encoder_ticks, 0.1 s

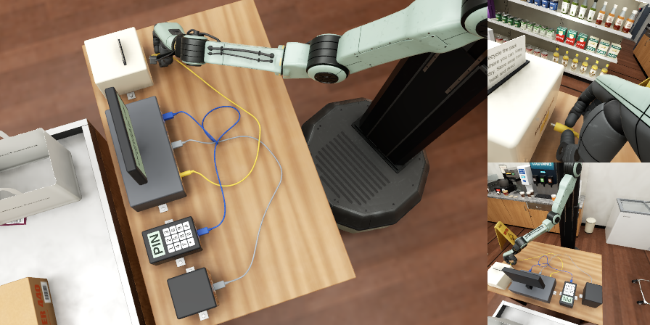R joints 50 31 54 -31 -55 83, 489 -602 40, 32 -15 -93, -42 -91 0, 1, tips 22 39 129, 25 64 132, 8 54 75, -14 52 68. Torso joints 786. Base. Camera 751 93 1423, -17 -19 -97, -76 65 0
2622,2406,2659,1695,1427,2989,1,22,39,129,25,64,132,8,54,75,-14,52,68,786,0,0,2048

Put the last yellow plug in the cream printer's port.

2617,2425,2631,1689,1422,2998,0,23,52,123,28,50,122,8,54,75,-14,51,68,786,0,0,2048
